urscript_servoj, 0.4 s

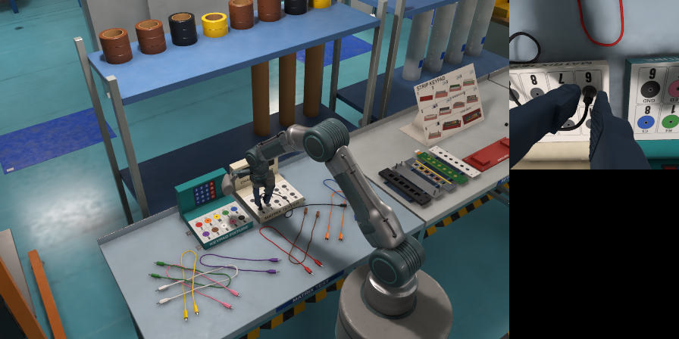R joints -7 41 91 -3 44 32, 651 69 89, 8 -3 -100, 38 93 0, 17. Torso joints 204. Base. Camera -483 817 1347, 65 -42 -63, -56 -82 -3
servoj([-0.1268, 0.7177, 1.5849, -0.0603, 0.7611, 0.5556])
rq_move(205)
set_torso([0.204])
set_base([0.000, 0.000, 0.0000])

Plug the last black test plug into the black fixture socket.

servoj([-0.0065, 0.6108, 1.5860, 0.0808, 0.9148, 0.1193])
rq_move(163)
set_base([0.000, 0.000, 0.0001])
